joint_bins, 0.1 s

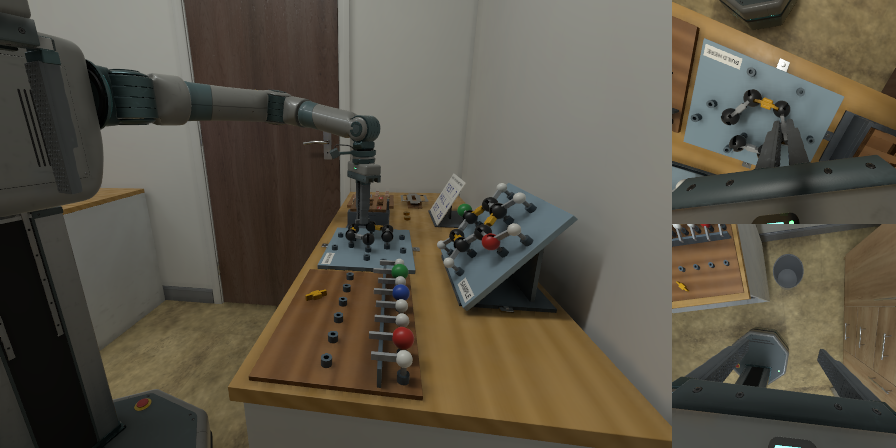R joints 122 41 -104 127 -67 83 -99, 453 -172 288, 0 0 -100, 0 -100 0, 128. L joints 90 78 -102 94 89 -79 -119, 513 594 67, -1 -1 -100, -71 71 0, 11. Torso joints 657. Base. Camera 834 -285 337, -40 87 -29, 91 42 -2

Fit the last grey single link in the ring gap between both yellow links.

128 128 128 128 128 128 128 255 127 128 128 128 128 129 128 16 128 128 128 128
